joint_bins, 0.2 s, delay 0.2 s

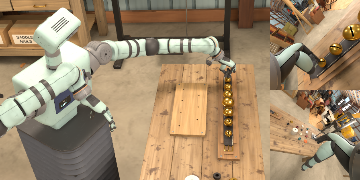R joints 125 74 -74 121 -121 106 -138, 435 -145 1179, 0 0 -100, 100 0 0, 81, tips 13 -10 103, 18 89 104, 3 90 105. L joints 23 68 5 59 78 -65 23, 494 686 858, 2 0 -100, -88 -47 -1, 0, tips 17 -37 68, 15 -37 103, 6 -37 62. Torso joints 214. Base. Camera 1243 -840 2123, -53 58 -61, 79 61 -11

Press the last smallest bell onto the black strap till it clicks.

128 131 129 130 129 128 128 255 128 128 128 128 128 128 128 128 128 120 139 134 146 136 115 144 0 128 128 128 127 127 128 128 128 128 128 128 128 128
